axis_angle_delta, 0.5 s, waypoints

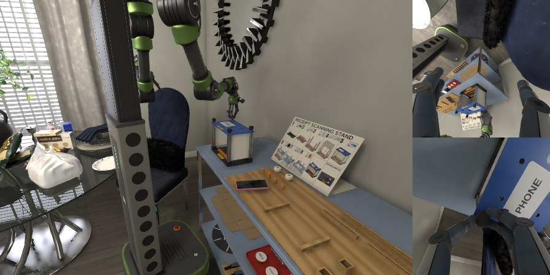R 612 75 235, -7 -3 -100, -97 -25 8, 15, tips 0 -15 145, 12 17 146, -12 17 146. L 242 562 392, 16 -29 -94, 88 48 0, 126, tips 0 75 145, 12 -74 147, -12 -74 147. Base. Camera -306 -955 582, 52 78 -34, 83 -56 -2

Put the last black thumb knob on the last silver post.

right position: 0.0 0.0 -0.5; rotation: -0.01 -0.01 -1.00 4.0; gripper: 0.0; thumb: 0.0 2.2 -1.1; index: 0.0 -2.0 -0.8; middle: 0.0 -2.0 -0.8
left position: 0.0 0.0 0.0
base: 0.0 0.0 0.0
